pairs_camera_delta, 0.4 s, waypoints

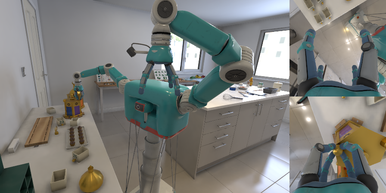R -612 17 1353, -4 96 27, -88 -16 44, 19, tips 0 -16 123, 16 0 123, 0 17 123, -17 0 123. L 42 -28 461, -4 96 27, -71 -22 67, 126, tips 0 73 123, 73 0 123, 0 -73 123, -73 0 123. Base. Camera 577, 4 -96 -27

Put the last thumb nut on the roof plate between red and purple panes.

R: position x=+0 y=+0 z=+0 rotation rx=-0.2 ry=+4.3 rz=+1.2 grip=-15 thumb thumb_x=+0 thumb_y=+5 thumb_z=-2 index index_x=-9 index_y=+3 index_z=-4 middle middle_x=-1 middle_y=-8 middle_z=-3 ring ring_x=+10 ring_y=+3 ring_z=-4 | L: position x=+0 y=+0 z=+0 | base forward=+0 left=+0 turn_left=+0.0
